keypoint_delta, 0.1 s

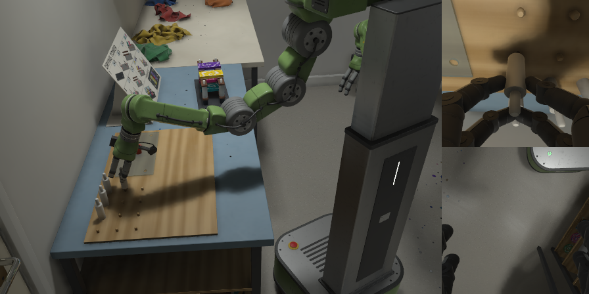R 557 864 1614, 0 100 0, -88 0 -47, 126, tips 18 -74 147, 18 74 147, -18 74 147, -18 -74 147. L -362 809 998, -41 91 -3, 6 0 -100, 17, tips 19 16 146, 18 -17 146, -18 -6 143, -18 6 143. Base. Camera 887, -3 58 81, 100 5 0

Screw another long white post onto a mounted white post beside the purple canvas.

R500500500500500500500500500 L509475526498500517501499488t500489496i500516494m500505498r500495497 B500500500
